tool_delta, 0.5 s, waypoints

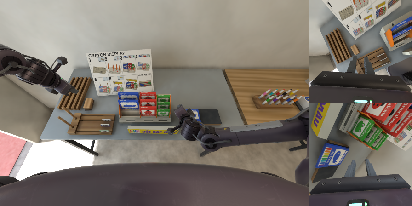R 144 597 341, 1 62 79, -62 -61 49, 29. L -399 483 388, 0 92 39, 82 22 -53, 22. Base. Head 0 57. Camera 773, 0 84 54, 100 0 0

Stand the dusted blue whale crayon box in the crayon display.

R514359510479494567500 L500500500500500500500 B500500500
